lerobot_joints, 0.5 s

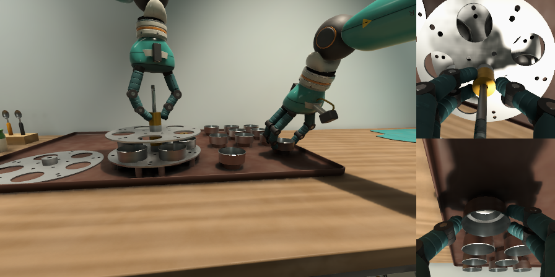R joints 116 27 -81 58 -91 58 101, 678 86 39, 32 33 -89, -72 69 0, 50, tips 0 -34 146, 12 32 147, -12 34 147. L joints 140 89 -114 104 -70 79 2, 492 337 112, -3 0 -100, 82 -57 -2, 19, tips 0 19 145, 12 -17 146, -12 -18 146. Torso joints 374. Base. Head 27 13. Camera 177 43 149, 87 45 -22, 46 -89 0
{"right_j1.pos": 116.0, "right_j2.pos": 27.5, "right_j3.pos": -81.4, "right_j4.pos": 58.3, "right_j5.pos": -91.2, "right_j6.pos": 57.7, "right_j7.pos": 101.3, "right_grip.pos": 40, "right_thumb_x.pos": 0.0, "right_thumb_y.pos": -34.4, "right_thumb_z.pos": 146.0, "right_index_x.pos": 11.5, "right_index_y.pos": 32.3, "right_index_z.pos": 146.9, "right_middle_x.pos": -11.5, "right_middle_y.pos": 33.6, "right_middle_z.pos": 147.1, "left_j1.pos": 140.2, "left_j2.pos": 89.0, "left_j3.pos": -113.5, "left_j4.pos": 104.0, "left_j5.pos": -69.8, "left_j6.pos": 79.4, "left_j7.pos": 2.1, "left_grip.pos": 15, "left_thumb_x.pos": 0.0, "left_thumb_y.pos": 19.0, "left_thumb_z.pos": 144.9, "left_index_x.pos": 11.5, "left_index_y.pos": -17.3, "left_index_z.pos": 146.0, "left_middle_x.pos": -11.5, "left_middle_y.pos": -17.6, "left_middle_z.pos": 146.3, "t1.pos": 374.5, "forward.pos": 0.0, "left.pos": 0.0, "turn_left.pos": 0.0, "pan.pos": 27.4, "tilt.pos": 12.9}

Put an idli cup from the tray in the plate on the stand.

{"right_j1.pos": 116.8, "right_j2.pos": 28.3, "right_j3.pos": -81.3, "right_j4.pos": 60.0, "right_j5.pos": -91.2, "right_j6.pos": 58.4, "right_j7.pos": 102.4, "right_grip.pos": 27, "right_thumb_x.pos": 0.0, "right_thumb_y.pos": -22.5, "right_thumb_z.pos": 142.9, "right_index_x.pos": 11.5, "right_index_y.pos": 24.6, "right_index_z.pos": 145.2, "right_middle_x.pos": -11.5, "right_middle_y.pos": 23.9, "right_middle_z.pos": 144.5, "left_j1.pos": 140.9, "left_j2.pos": 89.0, "left_j3.pos": -112.9, "left_j4.pos": 102.5, "left_j5.pos": -68.7, "left_j6.pos": 81.3, "left_j7.pos": 1.4, "left_grip.pos": 51, "left_thumb_x.pos": 0.0, "left_thumb_y.pos": 41.6, "left_thumb_z.pos": 145.0, "left_index_x.pos": 11.5, "left_index_y.pos": -40.6, "left_index_z.pos": 146.0, "left_middle_x.pos": -11.5, "left_middle_y.pos": -40.8, "left_middle_z.pos": 146.3, "t1.pos": 374.5, "forward.pos": -0.1, "left.pos": -0.2, "turn_left.pos": 0.0, "pan.pos": 27.4, "tilt.pos": 12.8}
